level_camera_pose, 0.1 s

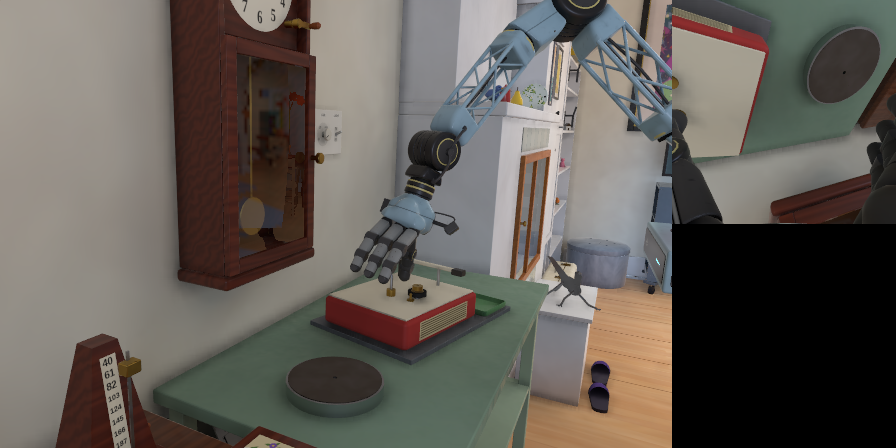R 115 305 1018, -32 93 -16, -42 -29 -86, 152, tips 0 -112 162, 30 109 165, 0 110 165, -30 109 165. Camera 1220, 0 19 98, 100 -2 0
R529576505468593484458471414152t500500500i500500500m500500500r500500500

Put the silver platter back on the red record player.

R522577494457588479456459420152t500501501i500499500r500499500
